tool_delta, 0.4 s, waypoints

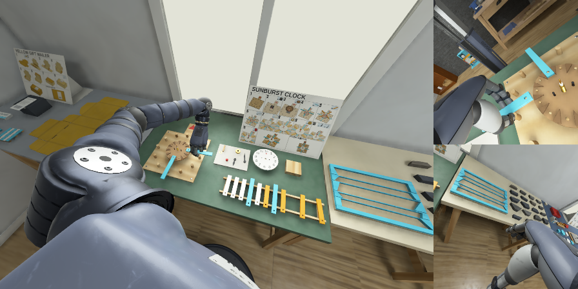R 563 462 -145, 0 100 0, 63 0 78, 96, tips 15 -12 123, 21 106 124, 4 106 125, -13 107 122, -28 104 102. L -95 632 461, -1 100 -5, 23 5 97, 14, tips 15 -32 124, 24 -61 125, 6 -61 126, -10 -42 56, -22 -42 51. Base. Head 39 52. Camera 704, 0 78 62, 100 0 0

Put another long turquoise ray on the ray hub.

R500500500t500500500i500500500m500500500r500500500l500500500 L515505516500501506486t501491497i498505498m500504498r500500500l501501500 B500500500
